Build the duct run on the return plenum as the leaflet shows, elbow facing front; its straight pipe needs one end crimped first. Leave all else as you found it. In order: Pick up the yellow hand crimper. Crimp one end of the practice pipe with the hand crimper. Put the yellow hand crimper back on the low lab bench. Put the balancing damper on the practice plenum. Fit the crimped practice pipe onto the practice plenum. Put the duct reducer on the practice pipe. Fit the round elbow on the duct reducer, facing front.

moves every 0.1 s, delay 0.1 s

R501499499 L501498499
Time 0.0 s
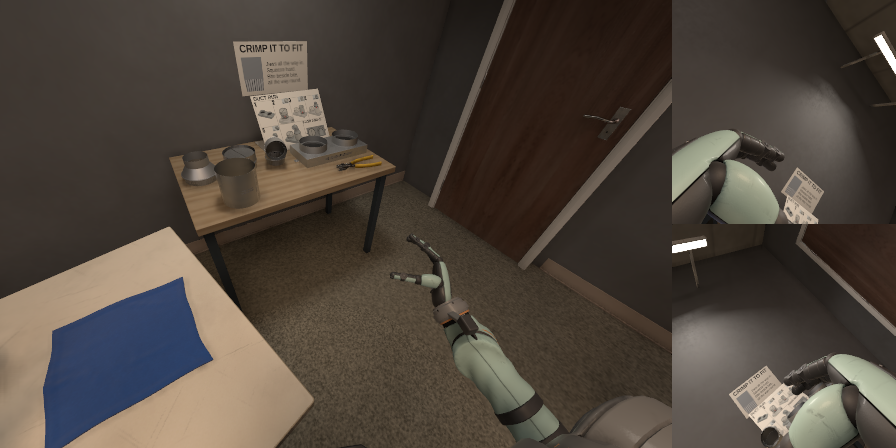C541 R540597336413487547549477584081t513490603i518589604m503590605e598616232 L379594285569483570570538440081t513510603i518411604m503411605e402613179 E476534

E511509
E535529
E565554
E584570
E583568
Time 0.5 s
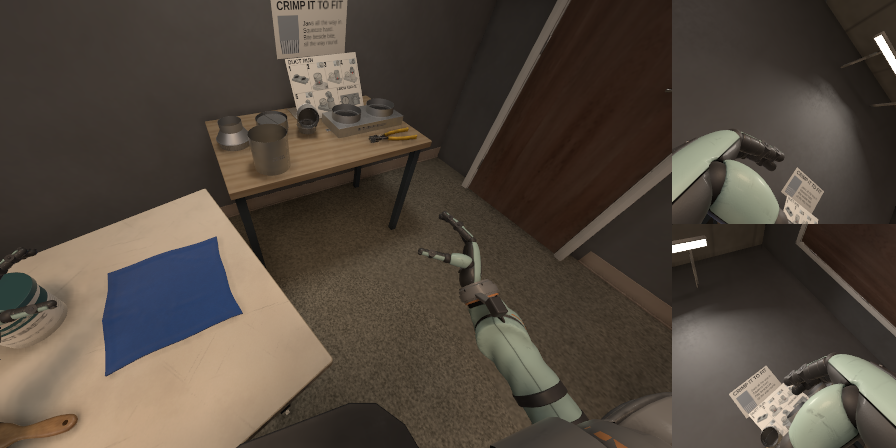C550 R558594329422487561562477575081t513490603i518589604m503590605e597613216 L390591306580483557559538429081t513510603i518411604m503411605e395610197 E485542

E559549
hold
hold
hold
hold
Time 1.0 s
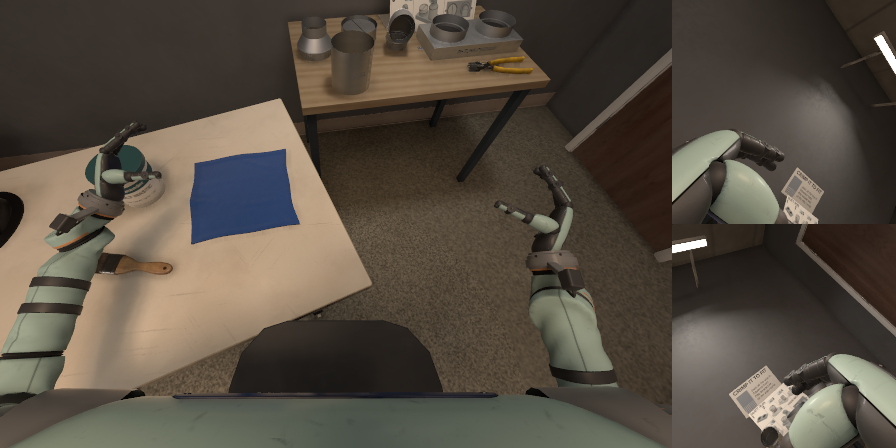C562 R581590315439487578579477557081t513490603i518589604m503590605e591610195 L413587334592483536540538417081t513510603i518411604m503411605e390606227 E500554

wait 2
R500498499
R500493499e499497500 L500493499e493489500
R501485499501500500500e498491500 L500484499501500500500e484472500
R500478499e495486501 L501477498e481461500
R500475498e492485501 L501475498e483458501
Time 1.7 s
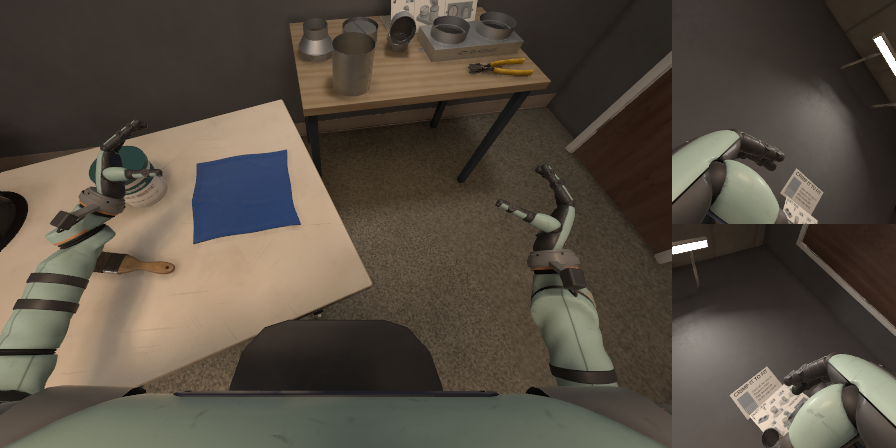C562 R581589316440487579579477557081t513490603i518589604m503590605e590611196 L413587335592482535540539417081t513510603i518411604m503411605e386603228 E500554

R500476499e493484501 L500477499e485460502
R500482500e500481500 L500482500e488463503
R501492500499500500500e503485499 L501491500499500500500e490471504
L501498500e493484503
R501500500
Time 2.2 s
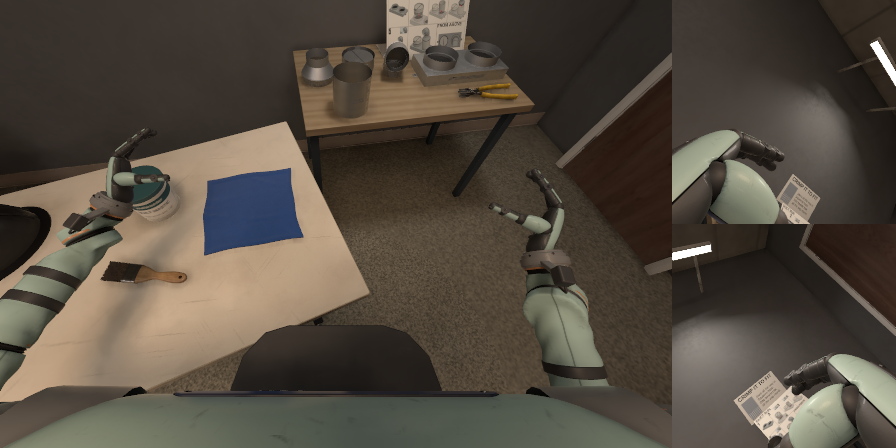C559 R581592321440487579579477557081t513490603i518589604m503590605e589614202 L413589341592482535540539417081t513510603i518411604m503411605e379595236 E500554

hold
hold
hold
B500497500
B501489500
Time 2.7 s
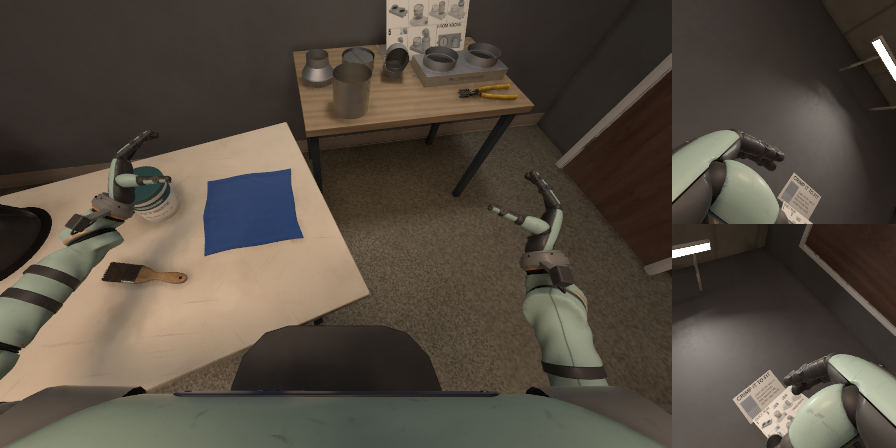C559 R581592321440487579579477557081t513490603i518589604m503590605e589614202 L413590341592482536540538417081t513510603i518411604m503411605e378594236 E500554

B502478500
B503467500
B504458500
B505450500
B506443500
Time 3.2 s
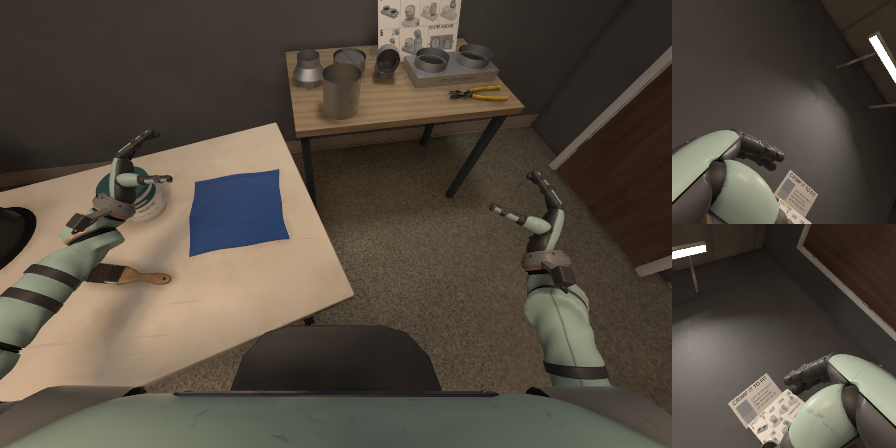C559 R582592321440487579579477557081t513490603i518589604m503590605e591614202 L414589341592482535540538416081t513510603i518411604m503411605e379594236 E500554

B506438500
B506435500
B506434500
B506435500
B506438500
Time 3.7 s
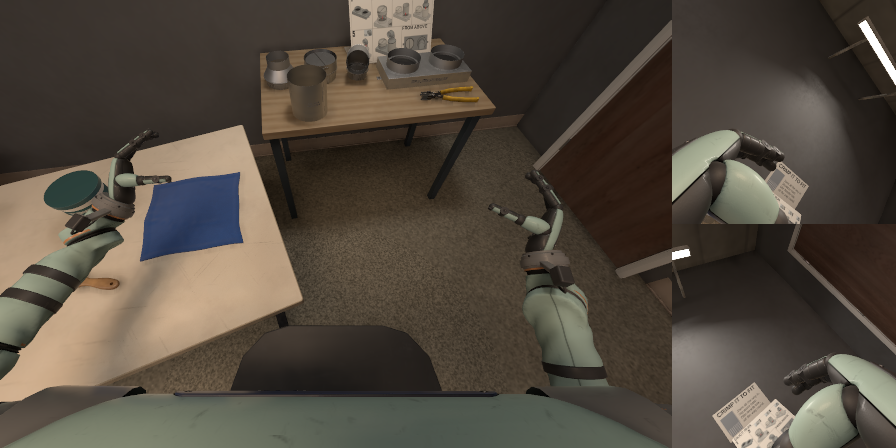C559 R581592321440487579579477557081t513490603i518589604m503590605e588614202 L413589341592482535540538416081t513510603i518411604m503411605e378594236 E500554

B506443500
B505449500
B504458500
B503467500
B502477500
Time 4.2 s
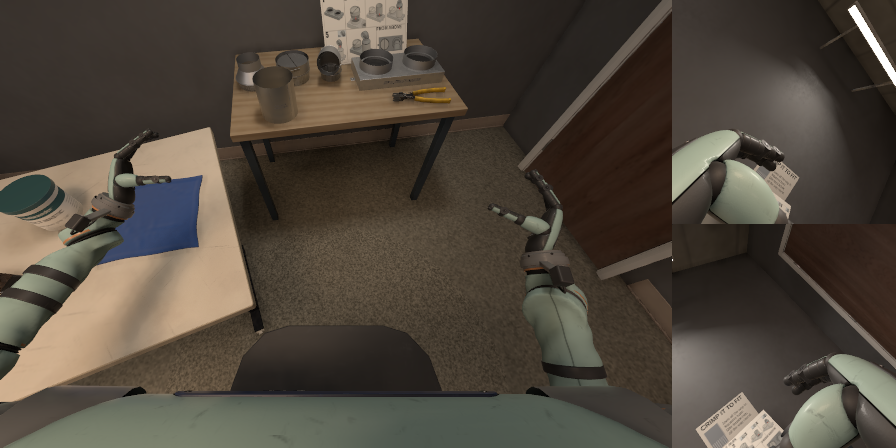C559 R581592321440487579579477557081t513490603i518589604m503590605e587614202 L412589340592483536539538416081t513510603i518411604m503411605e377594236 E500554

B501488500
B502496501
B506498503
B512496505
B518493508
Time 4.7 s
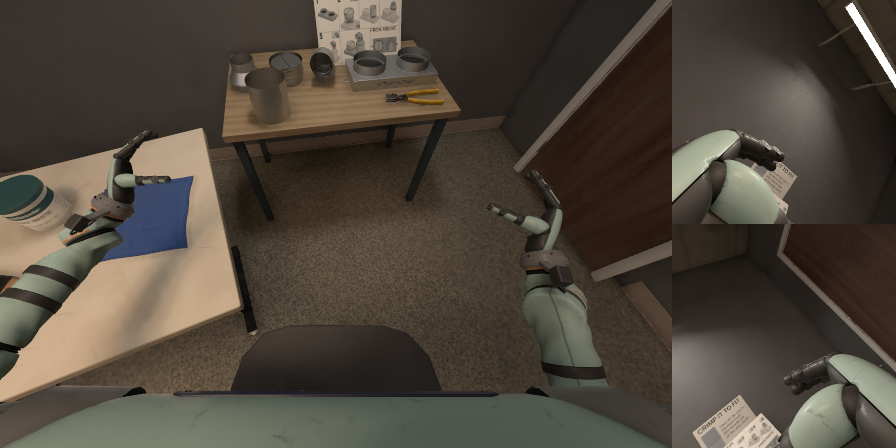C559 R581591322439487579579477557081t513490603i518589604m503590605e588614203 L413589341592482535540538417081t513510603i518411604m503411605e378594237 E500554

B523490511
B529488514
B535486517
B540484519
B544482522
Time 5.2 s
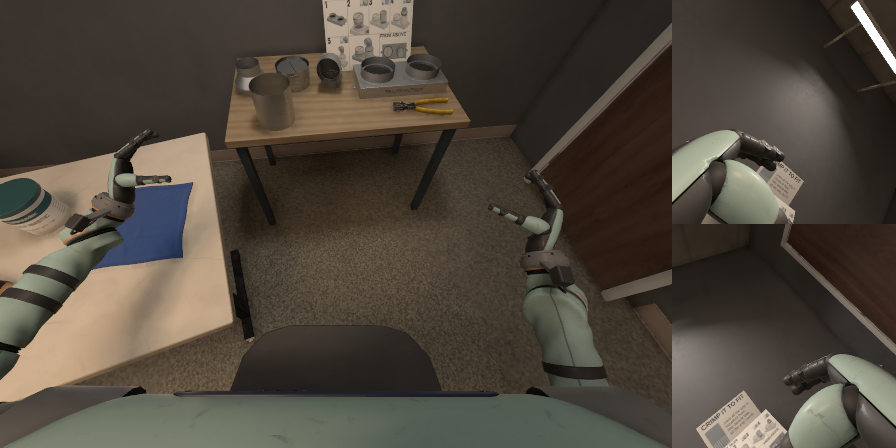C559 R581592322440487579579477557081t513490603i518589604m503590605e588614203 L413589341592482535540538417081t513510603i518411604m503411605e378594237 E500554

B549481524
B553479525
B557477527
B559476529
B562476530
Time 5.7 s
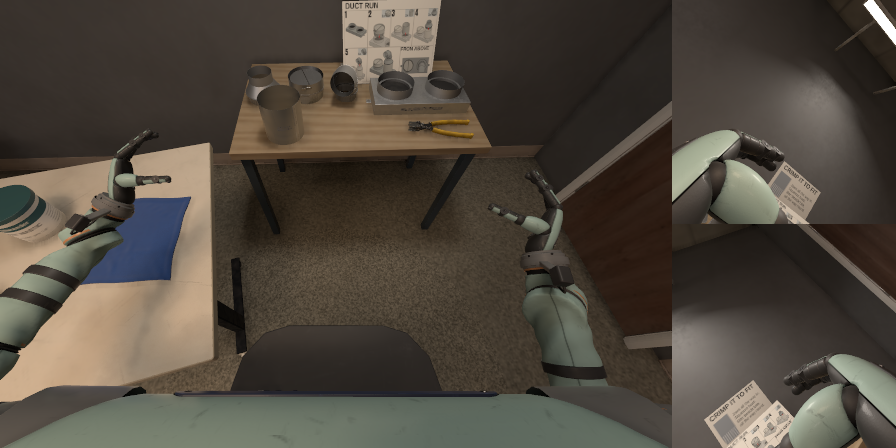C559 R581592321440487579579477557081t513490603i518589604m503590605e588614203 L413589341592482535540538417081t513510603i518411604m503411605e378594236 E500554

B565475531
B566474531
B567473532
B568473532
B568473532
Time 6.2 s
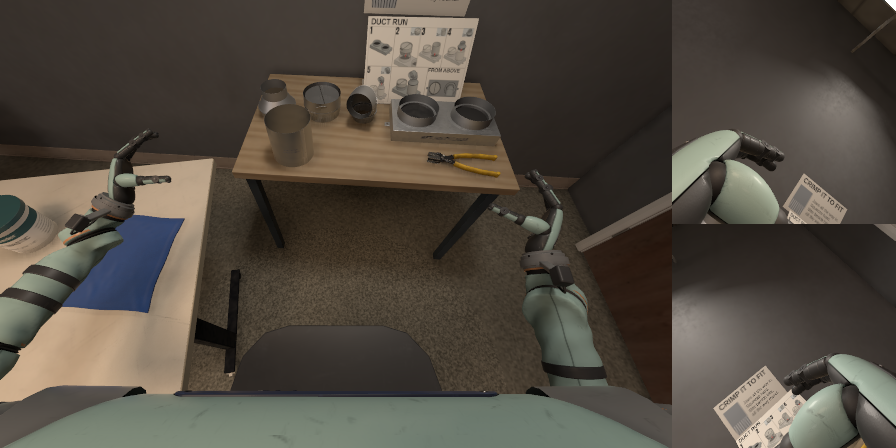C559 R581592321440487579579477557081t513490603i518589604m503590605e588614202 L413589341592482535540538417081t513510603i518411604m503411605e378594236 E500554

B566474532
B565475532
B564475531
B562475530
B559476528
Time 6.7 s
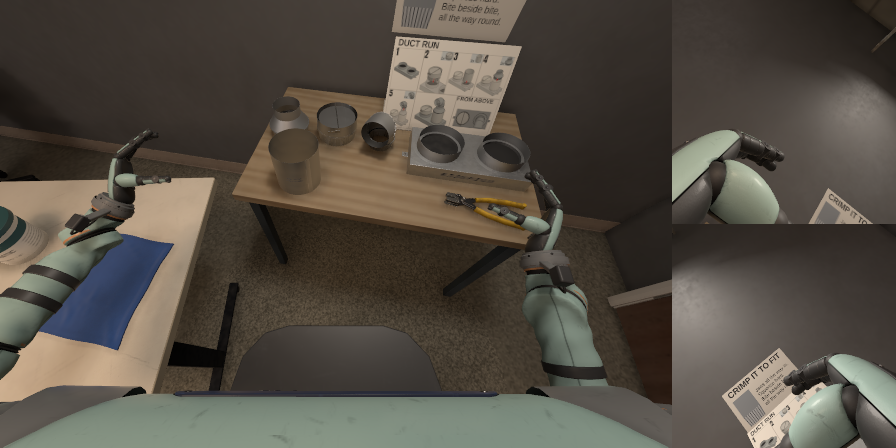C559 R581592321440487579579477557081t513490603i518589604m503590605e588614202 L413589340592482536540538417081t513510603i518411604m503411605e378594236 E500554

B556478526
B552479525
B548481523
B544483521
B539484519
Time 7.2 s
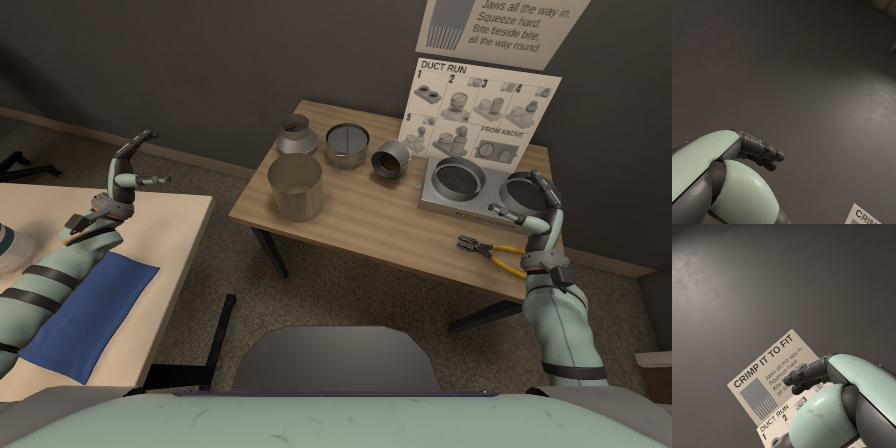C559 R581592321440487579579477557081t513490603i518589604m503590605e588614201 L413589340592483536540538416081t513510603i518411604m503411605e378593235 E500554

B533486516
B528489513
B522491511
B517493508
B511495505
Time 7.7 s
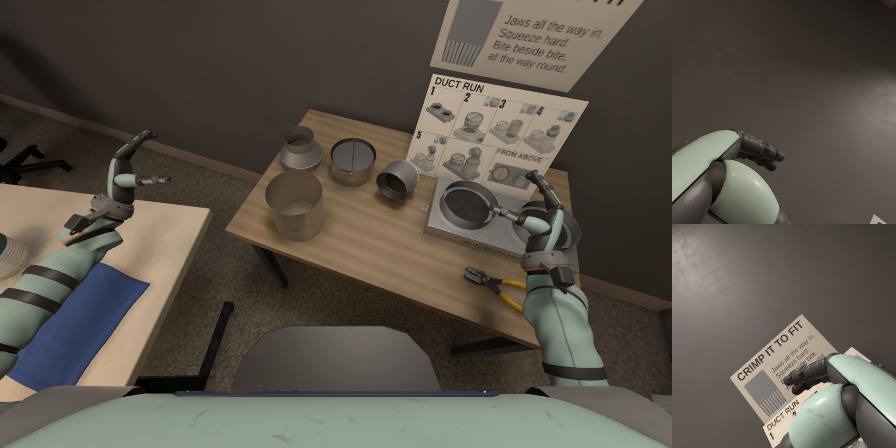C559 R581592321440487579579477557081t513490603i518589604m503590605e588614201 L413589340592483536540538416081t513510603i518411604m503411605e378593235 E500554

hold
hold
hold
hold
hold
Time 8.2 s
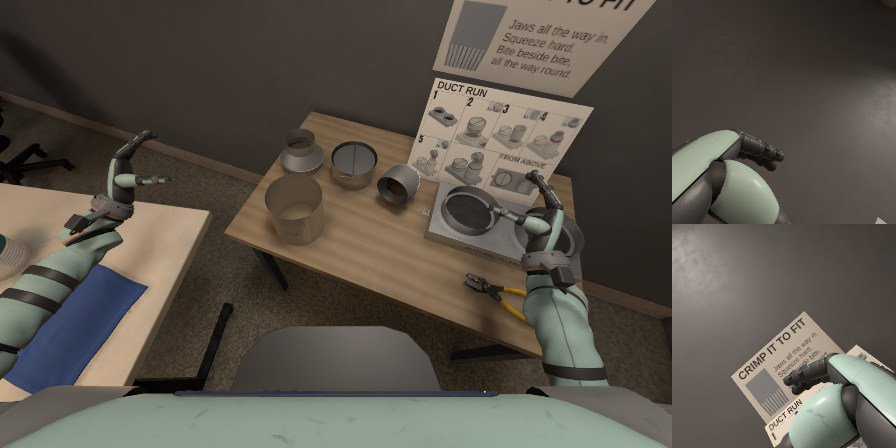C559 R581592321440487579579477557081t513490603i518589604m503590605e589614202 L413589340592482535540538417081t513510603i518411604m503411605e378594236 E500554

hold
hold
hold
hold
R509506495504500488500
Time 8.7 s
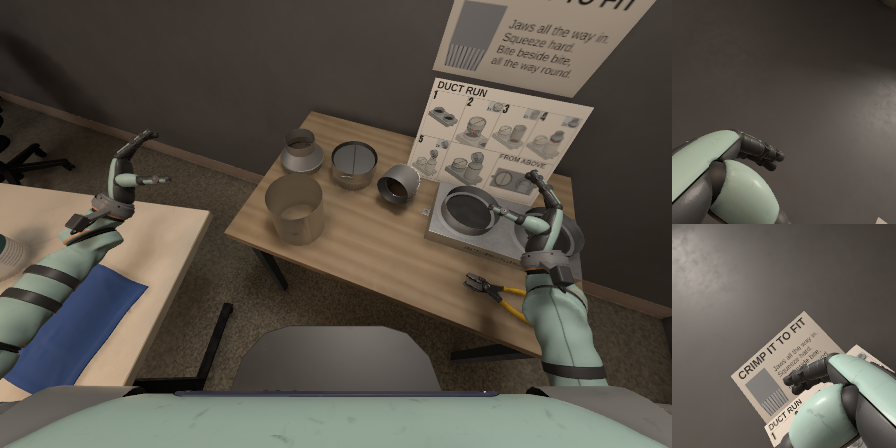C559 R581592321440487579579477557081t513490603i518589604m503590605e588614202 L413589340592482535540538416081t513510603i518411604m503411605e378594236 E500554

R517513492509500475500
R520515490510499470500
R519515489510498470500
R518515489511498471500
R517515490512497471500
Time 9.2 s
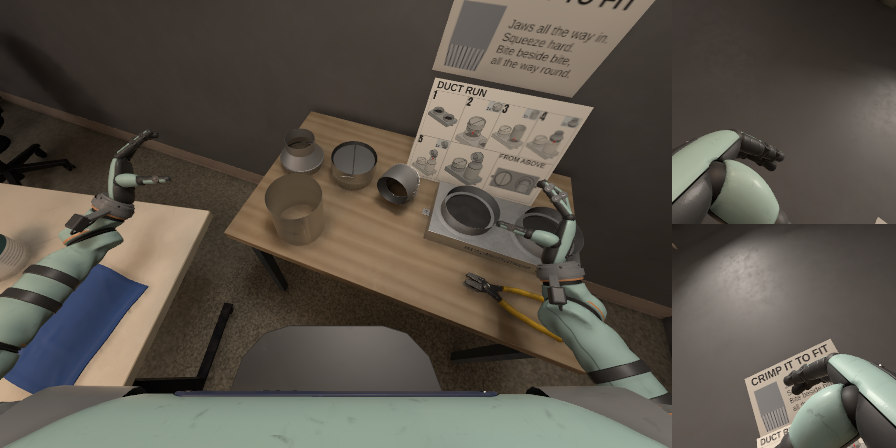C559 R588599317436502577561440552081t513490603i518589604m503590605e613596203 L413589340592482535540538417081t513510603i518411604m503411605e378594236 E500554

R517515491512496471500
R517515491513496472500
R517515491514495473500
R517515491514493473500
R517514491514492473500
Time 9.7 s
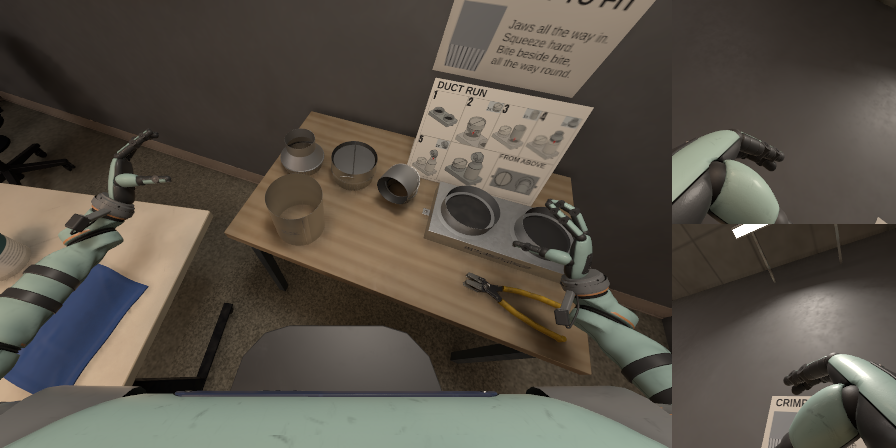C559 R598608312436518575515408535081t513490603i518589604m503590605e621590209 L413589341592482535540538417081t513510603i518411604m503411605e378594236 E500554

R516514491515492474500
R516514492515491474500
R516514492515489474500
R517514492514488475500
R517514492514487476500
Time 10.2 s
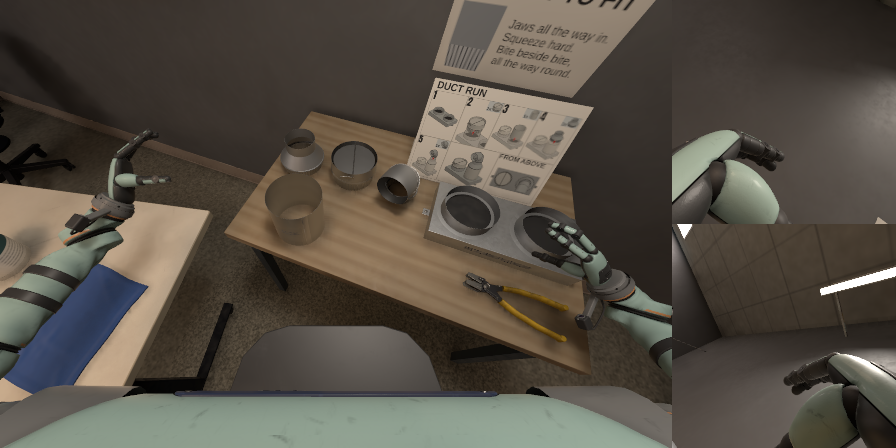C559 R607617307436529571464407506081t513490603i518589604m503590605e624588219 L413589341592482535540538417081t513510603i518411604m503411605e378594236 E500554

R516514492513485476500
R516514493513484475500
R516514493512483475500
R516514492511482476500
R516514492510481476500
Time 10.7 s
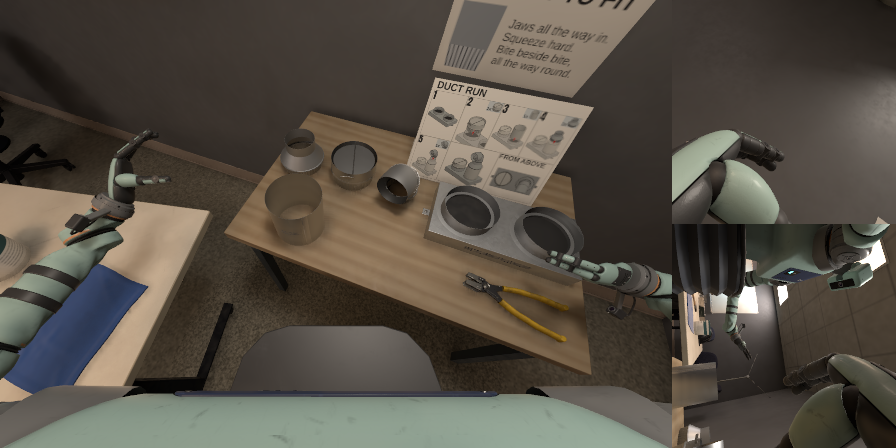C559 R617626302433543561430435470081t513490603i518589604m503590605e628584234 L413589340592482536540538416081t513510603i518411604m503411605e378594236 E500554

R516514492508480476500
R517515492506480476500
R517516491505479476500
R517516491502479475500
R516515492500480477500
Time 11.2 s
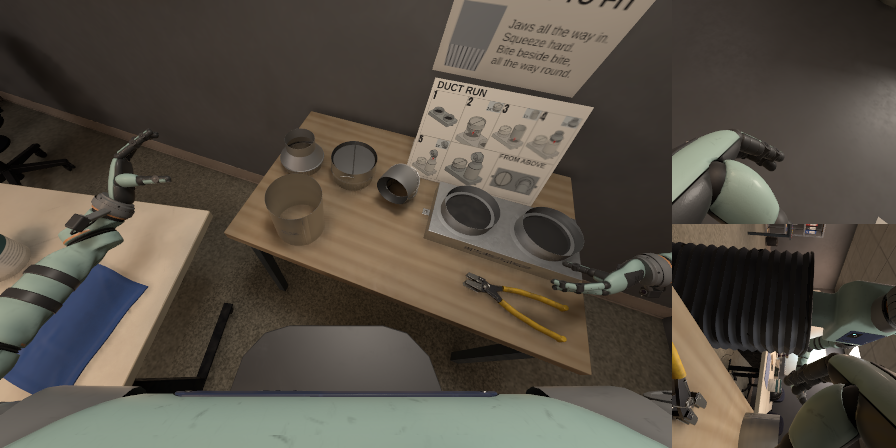C559 R627635297437564544428474436081t513490603i518589604m503590605e630576246 L413589340592482536540538416081t513510603i518411604m503411605e378594236 E500554

R510509495499487486500
R503503498500496495500
hold
R499499499500500499500
hold
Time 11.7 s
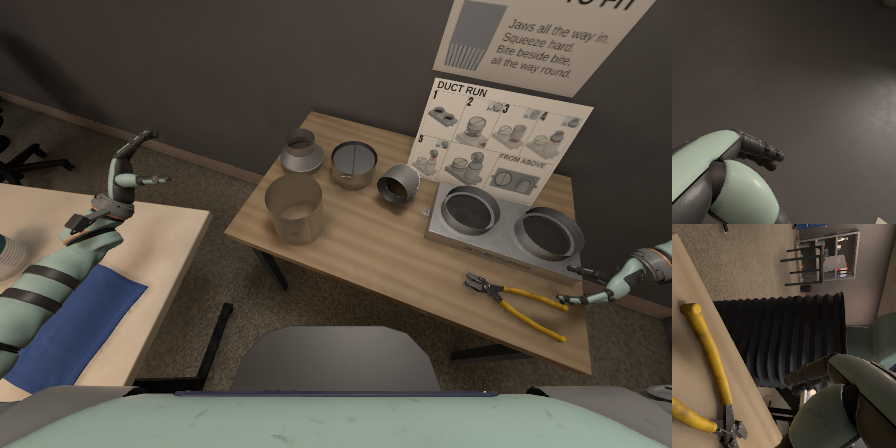C559 R632640294446577533437488423081t513490603i518589604m503590605e631573249 L413589340592482535540538416081t513510603i518411604m503411605e378594235 E500554

hold
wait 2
R499498499
R498497499
hold
hold
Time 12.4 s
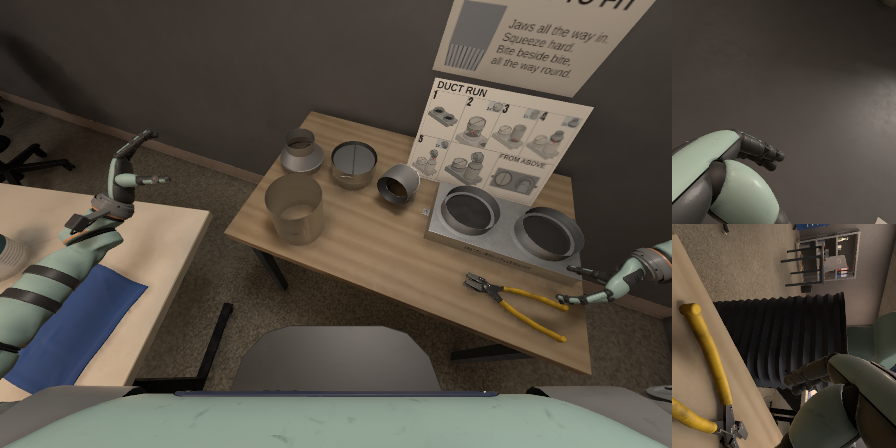C559 R631640294446578533437489423081t513490603i518589604m503590605e631573248 L413589340592482535540538417081t513510603i518411604m503411605e378594235 E500554

hold
R508507495498492490500t500505501i500495501m500494500
R515515491495483480500t500511501i500489501m500489500
R518517490494481476500t500511501i500488501m500488500
R517515491494482477500t500512500i500489500m500488500
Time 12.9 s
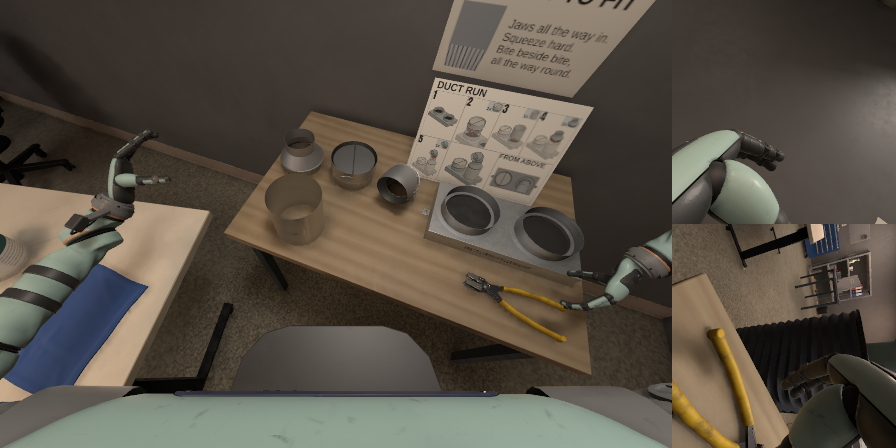C559 R636645292457588521448496415072t513497605i518581606m503582605e631571250 L413589340592482536540538417081t513510603i518411604m503411605e378594236 E500554

R511509494496488485500t500511500i500489500m500488500
Rt500512500i500489500m500488500
R500499498t500504500i500499500m500499500
Rt501517498i500491499m500495499
Rt500502500i500496500m500496500
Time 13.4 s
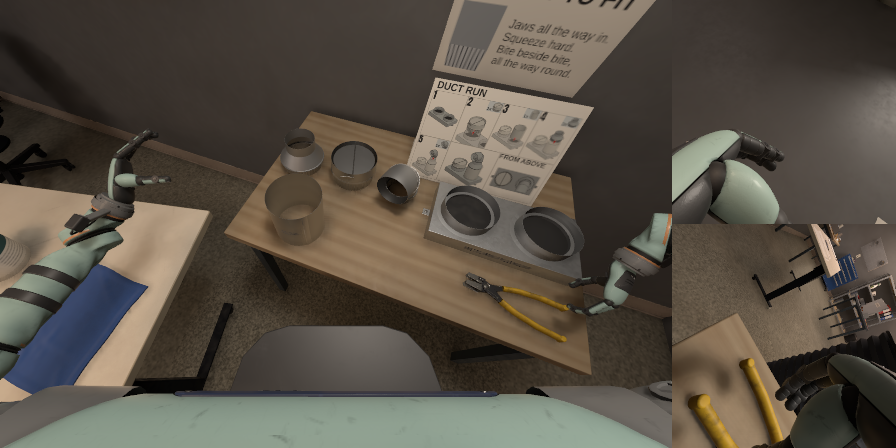C559 R640649289471595512460500408045t513511605i518568606m503569605e631570252 L413589340592482535540538417081t513510603i518411604m503411605e378594235 E500554

Ri500498500m500498500
Rt499497500i500501500m500498500
R498508500i500500499
R496521502500499500500t500501500i500499500
R494528503500498500500
